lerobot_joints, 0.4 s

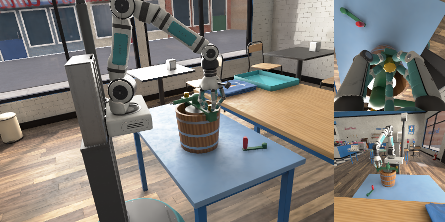R joints 14 4 124 0 52 -166, 453 -100 989, 0 0 -100, -88 48 0, 37, tips 0 -26 147, 25 -8 147, 16 22 146, -16 22 146, -25 -8 147. Torso joints 645. Base. Camera 38 -1109 1412, 18 91 -37, 97 -23 -10
{"j1.pos": 14.3, "j2.pos": 4.0, "j3.pos": 124.4, "j4.pos": -0.1, "j5.pos": 51.7, "j6.pos": -165.8, "grip.pos": 24, "thumb_x.pos": 0.0, "thumb_y.pos": -26.1, "thumb_z.pos": 146.6, "index_x.pos": 24.7, "index_y.pos": -8.0, "index_z.pos": 146.9, "middle_x.pos": 15.8, "middle_y.pos": 21.9, "middle_z.pos": 146.2, "ring_x.pos": -15.6, "ring_y.pos": 21.7, "ring_z.pos": 146.5, "little_x.pos": -25.2, "little_y.pos": -8.4, "little_z.pos": 146.7, "t1.pos": 644.9, "forward.pos": 0.0, "left.pos": 0.0, "turn_left.pos": 0.0}

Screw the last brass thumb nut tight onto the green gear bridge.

{"j1.pos": 14.4, "j2.pos": 4.2, "j3.pos": 124.4, "j4.pos": -0.1, "j5.pos": 51.5, "j6.pos": -154.5, "grip.pos": 15, "thumb_x.pos": 0.0, "thumb_y.pos": -19.7, "thumb_z.pos": 146.6, "index_x.pos": 18.6, "index_y.pos": -5.9, "index_z.pos": 146.9, "middle_x.pos": 13.1, "middle_y.pos": 17.9, "middle_z.pos": 146.2, "ring_x.pos": -11.8, "ring_y.pos": 16.3, "ring_z.pos": 146.5, "little_x.pos": -18.4, "little_y.pos": -5.7, "little_z.pos": 146.7, "t1.pos": 644.9, "forward.pos": 0.0, "left.pos": -0.1, "turn_left.pos": 0.0}
